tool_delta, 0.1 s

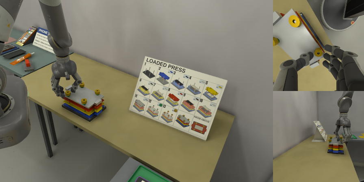R -306 676 918, -2 100 4, -93 0 -37, 32, tips 0 -29 176, 30 27 178, 0 27 178, -30 26 178. Base. Camera 794, 4 58 81, 100 -7 0

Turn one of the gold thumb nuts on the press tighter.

R501505500498500451494t500504500i500495500m500495500r500495500 B500500500
